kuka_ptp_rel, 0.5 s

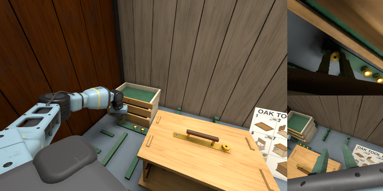R joints 118 12 -48 45 78 -89 -15, 662 -103 533, 46 51 -72, 75 -67 0, 34. L joints 85 63 -89 67 91 -70 36, 495 535 36, 3 -5 -100, 55 -83 6, 22. Torso joints 491. Base. Head 37 31. Camera 120 55 599, 68 52 -51, 60 -80 0

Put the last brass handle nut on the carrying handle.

R: PTP_REL {A1 0.04, A2 -0.10, A3 -0.02, A4 -0.26, A5 -0.01, A6 0.05, A7 -0.14}
L: PTP_REL {A1 7.59, A2 3.96, A3 3.88, A4 13.94, A5 -2.46, A6 -11.62, A7 12.69}
L: GRIP(0.0)
